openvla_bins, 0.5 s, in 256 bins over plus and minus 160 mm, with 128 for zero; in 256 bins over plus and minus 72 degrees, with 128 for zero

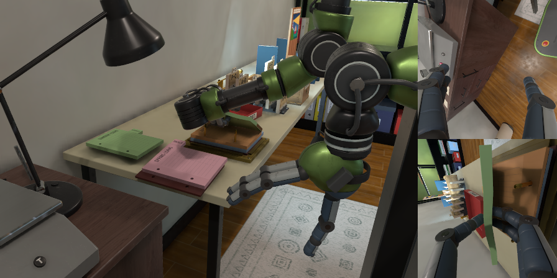R 52 -79 1139, 34 26 91, -28 95 -16, 7, tips 0 -11 141, 12 13 144, -12 13 144. L 98 121 537, -61 70 36, 79 59 18, 126, tips 0 75 145, 12 -74 147, -12 -74 147. Base. Camera 1286, 3 -92 -39

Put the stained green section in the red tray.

127 129 127 128 128 128 0 128 130 127 128 125 127 128 125 128 128 128 128 128 128 128 255 128 128 128 128 128 128 128 128 128 128 128 128
